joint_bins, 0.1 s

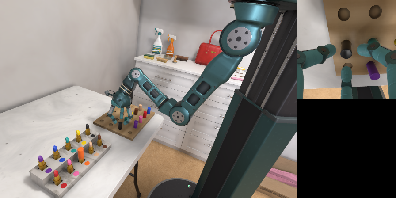R joints 37 14 106 35 -97 129, 431 -188 70, 0 0 -100, -91 -42 0, 39, tips 0 -28 152, 24 14 153, -24 14 152. Torso joints 632. Base. Camera 422 490 551, -15 -88 -46, -99 11 12

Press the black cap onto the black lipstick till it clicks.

128 127 124 128 132 126 53 128 129 128 127 128 128 128 128 128 128 128 128 128
